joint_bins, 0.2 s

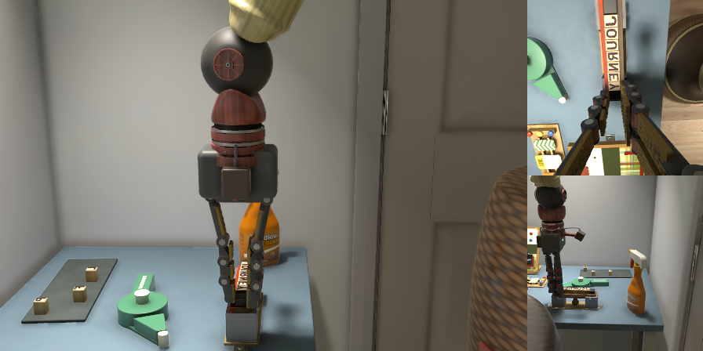R joints 22 0 64 88 -1 29 -98, 448 -167 74, 0 0 -100, -97 23 0, 15. Torso joints 127. Base. Camera 542 492 381, -18 -95 -24, -98 19 -1

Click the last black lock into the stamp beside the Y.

128 124 126 131 128 132 128 1 128 128 128 128
